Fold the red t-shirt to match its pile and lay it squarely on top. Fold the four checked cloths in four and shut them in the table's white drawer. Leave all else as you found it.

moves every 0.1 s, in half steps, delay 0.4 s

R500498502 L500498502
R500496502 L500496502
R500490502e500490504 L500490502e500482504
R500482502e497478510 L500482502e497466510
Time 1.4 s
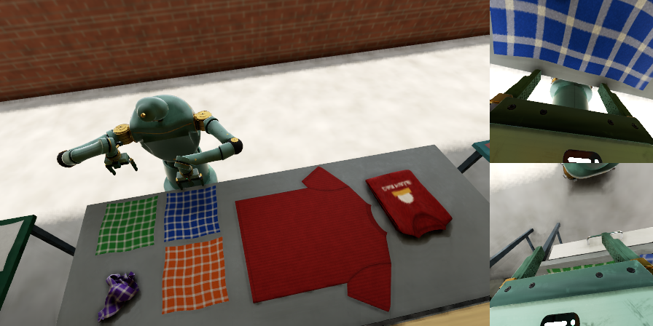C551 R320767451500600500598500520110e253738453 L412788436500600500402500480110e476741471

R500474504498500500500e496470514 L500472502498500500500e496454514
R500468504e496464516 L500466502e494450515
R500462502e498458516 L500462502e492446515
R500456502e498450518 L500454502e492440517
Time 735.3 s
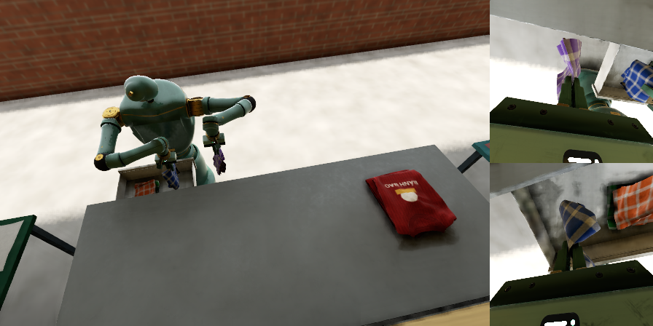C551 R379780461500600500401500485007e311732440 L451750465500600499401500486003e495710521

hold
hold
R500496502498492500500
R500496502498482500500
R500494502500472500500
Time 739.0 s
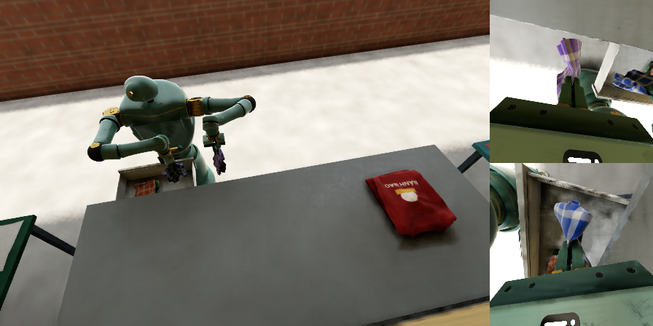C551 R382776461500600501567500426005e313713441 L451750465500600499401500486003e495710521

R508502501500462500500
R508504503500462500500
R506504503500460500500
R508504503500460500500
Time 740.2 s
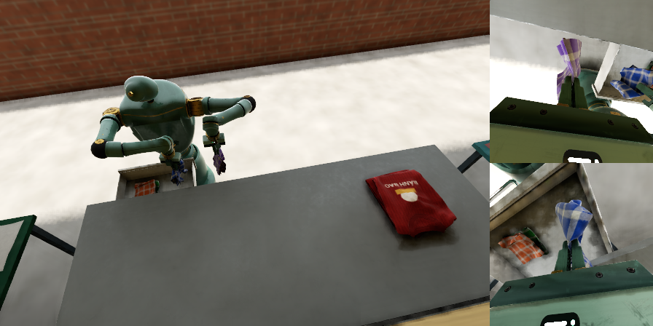C551 R387779462500600501600500498005e319710443 L451750465500600499401500486003e495710521

hold
R500498500
hold
hold
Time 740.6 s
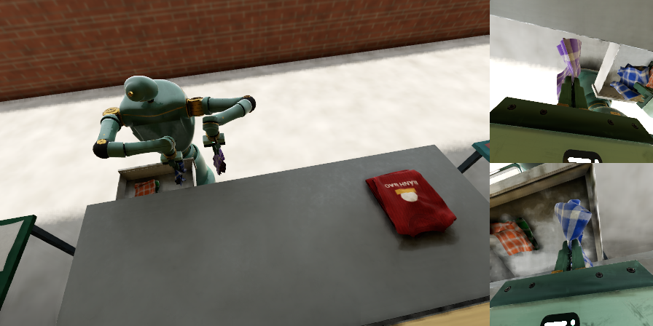C551 R388779462500600501599500516005e320710443 L451750465500600499401500486003e495710521

hold
hold
hold
hold
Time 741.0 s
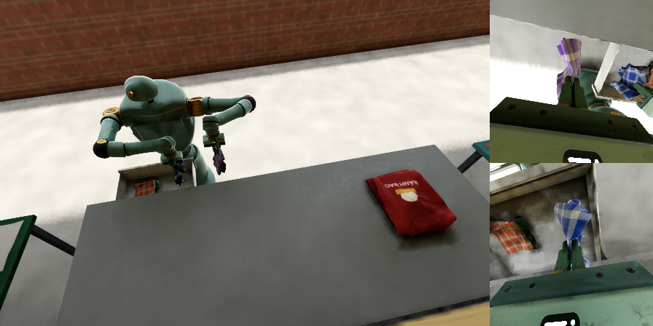C551 R388779462500600500599500516005e320710443 L451750465500600499401500486003e495710521

hold
hold
hold
R506504503
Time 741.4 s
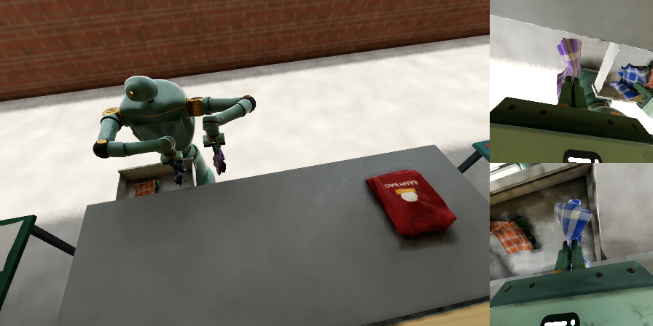C551 R388779462500600500599500516005e320710443 L451750465500600499401500486003e495710521

R514508504
R522518505
R524526503500500498500
R514532504500500496500
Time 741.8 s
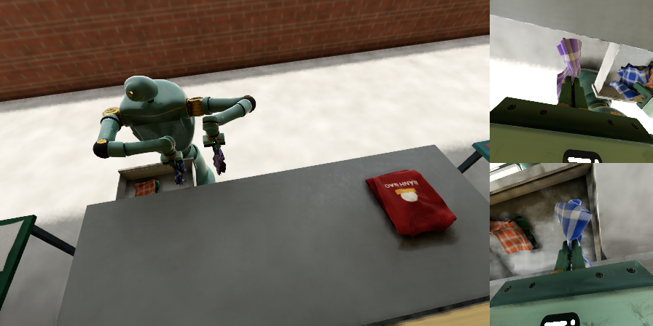C551 R388780462500600500599500516005e321710443 L451750465500600499401500486003e495710521

R500532500501500492500
R484532500501500490500
R474528497501500490500
R470524499503500490500
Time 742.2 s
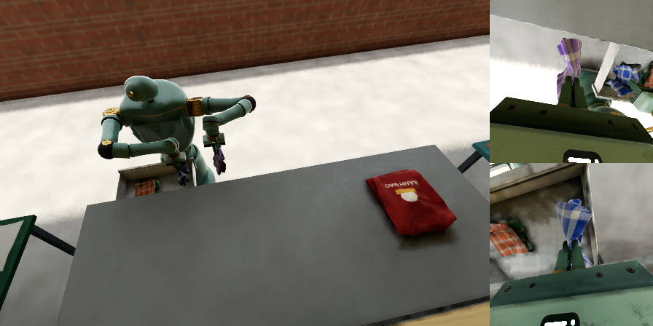C551 R393785463501600500599499516005e325714444 L451750465500600499401500486003e495710521

R468522498503500490500
R468522498501500488500
R470524497502500486500
R472524497502500486500
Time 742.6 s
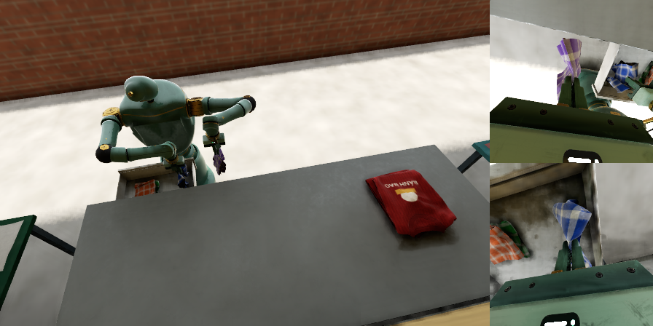C551 R388791462507600501598492516005e317719441 L451750465500600499401500486003e495710521

R470522497504500486500
R470522499504500486500
R470524499502500486500
R472524499502500486500
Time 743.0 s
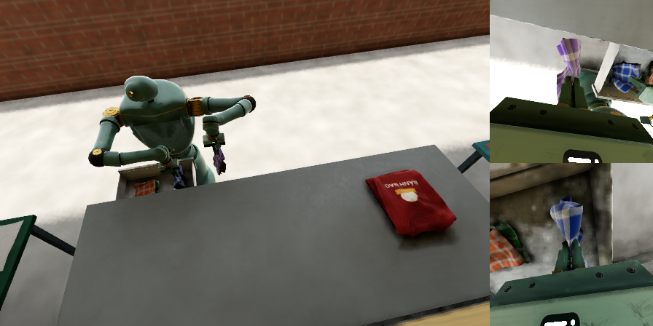C551 R382796461517599502597483515005e306724440 L451750465500600499401500486003e495710521

R472524497502500486500
R472526497504500484500
R472526499504500484500
R474526497502500484500
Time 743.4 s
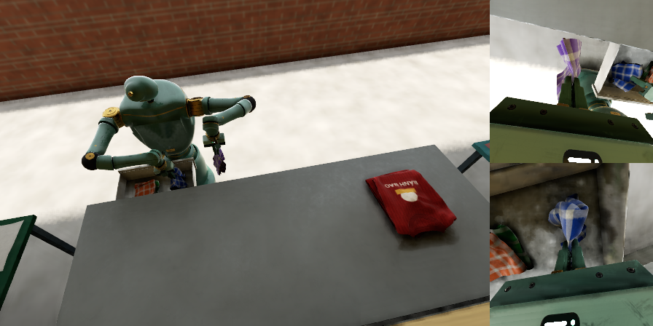C551 R376801460526596504595473515005e295730440 L451750465500600499401500486003e495710521

R474524499502500484500
R474524499502500484500
R474526497502500484500
R474526497502500482500
